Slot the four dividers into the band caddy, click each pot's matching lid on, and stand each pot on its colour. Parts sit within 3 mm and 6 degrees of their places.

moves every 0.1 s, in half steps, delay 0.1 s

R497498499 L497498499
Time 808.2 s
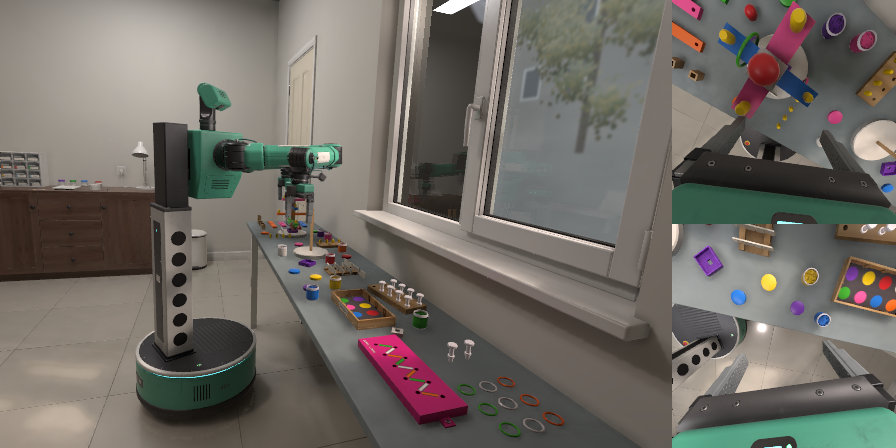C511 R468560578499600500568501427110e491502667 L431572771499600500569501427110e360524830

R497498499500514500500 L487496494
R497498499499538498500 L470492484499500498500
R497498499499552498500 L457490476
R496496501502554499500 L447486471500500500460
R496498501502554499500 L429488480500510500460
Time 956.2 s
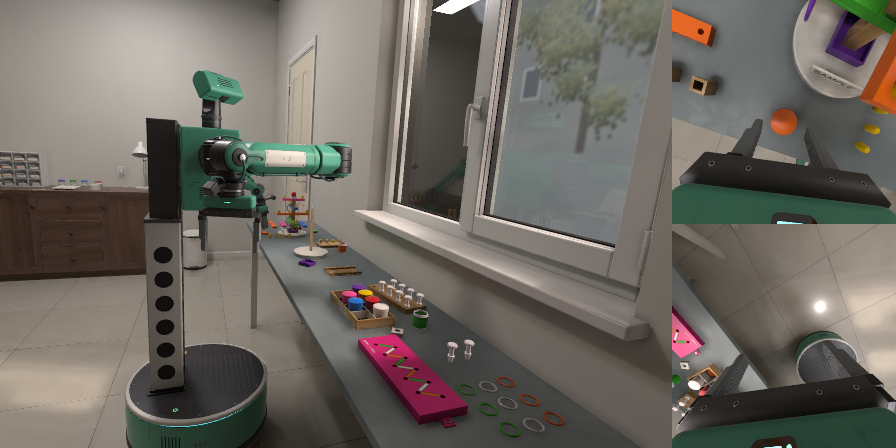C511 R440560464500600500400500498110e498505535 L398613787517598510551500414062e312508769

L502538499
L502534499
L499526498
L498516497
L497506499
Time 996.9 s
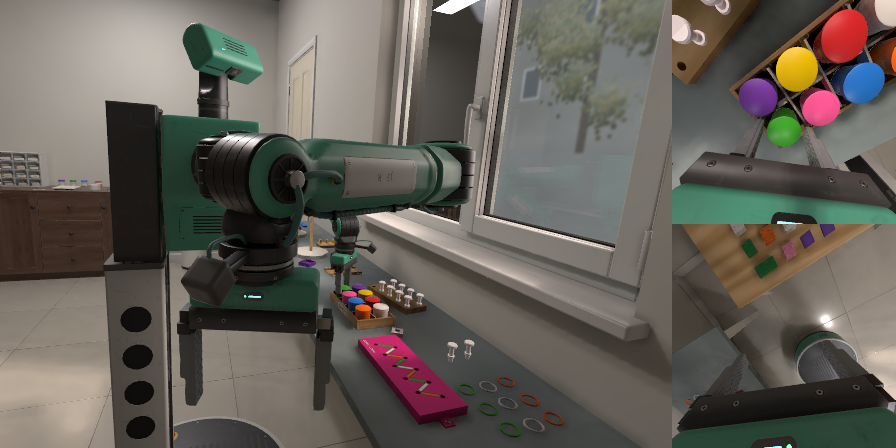C511 R484560332500600500400500499110e542505403 L510614549500600500458500409058e472518624

L496460501
L485434496
L468416488e492452510
L457410486e490448507
L457422486501500502500e492456506
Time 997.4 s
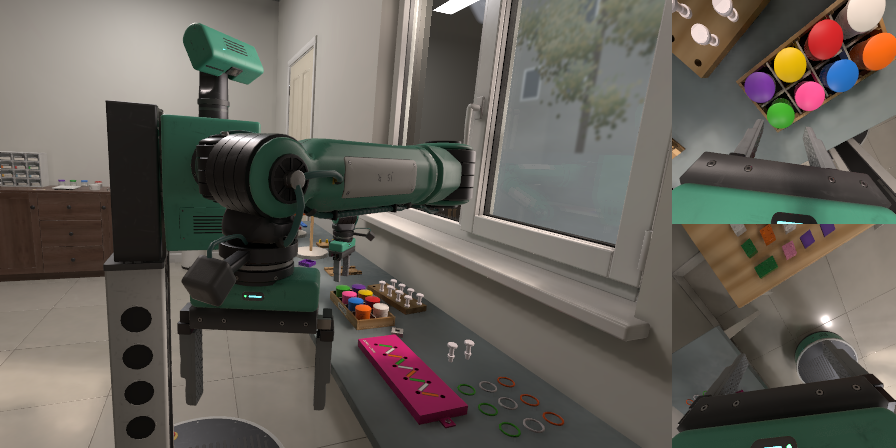C511 R484560332500600500400500499110e542505403 L507600548501600500458500409058e471511626

L462438487
L472454490
L481472496
L490486499
hold
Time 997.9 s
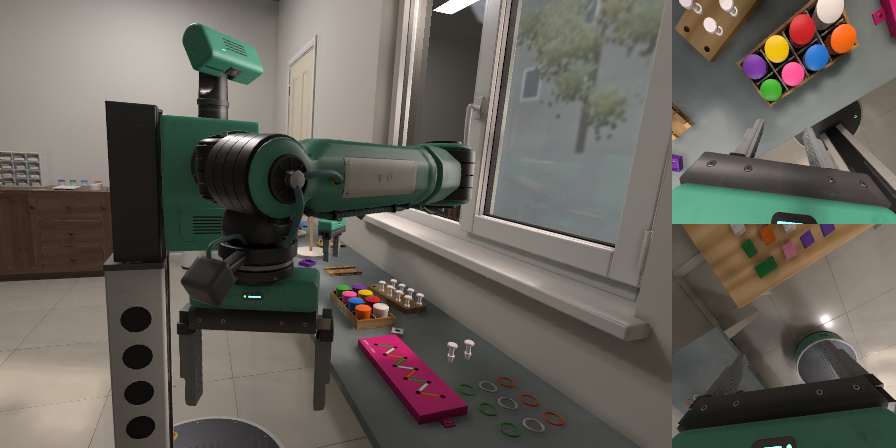C511 R484560332500600500400500499110e542505403 L499585544500600500458500409058e468502628

hold
hold
hold
hold
hold
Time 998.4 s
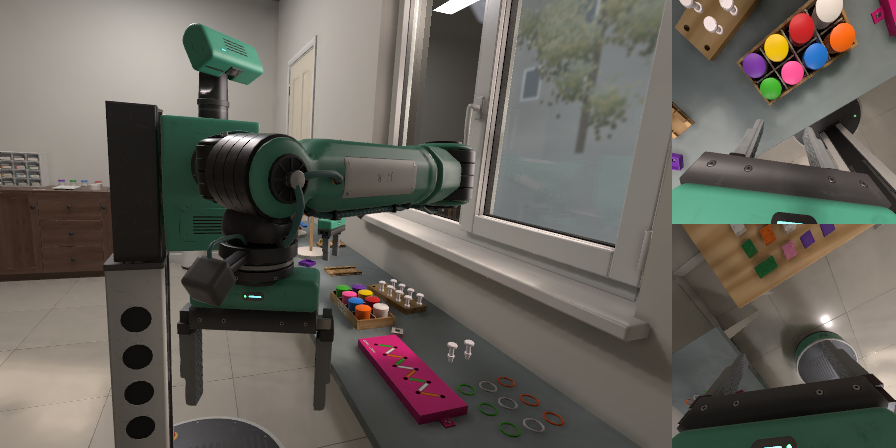C511 R484560332500600500400500499110e542505403 L499585544500600500458500409058e468502628

hold
hold
hold
hold
hold
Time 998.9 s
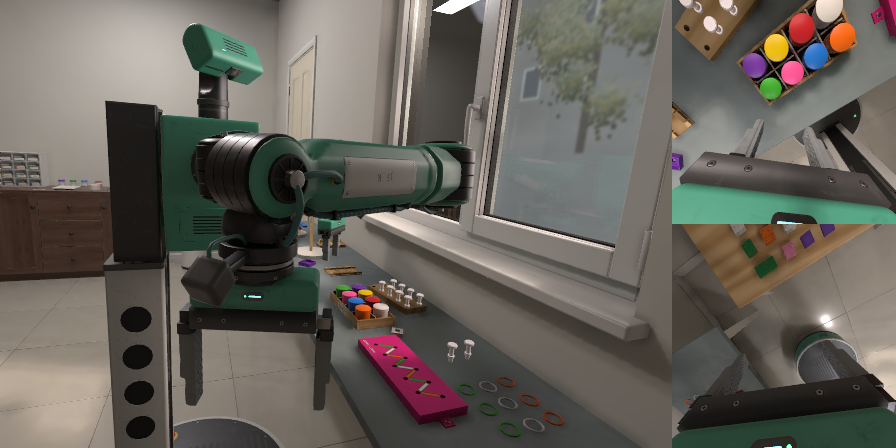C511 R484560332500600500400500499110e542505403 L499585544500600500458500409058e468502628

done
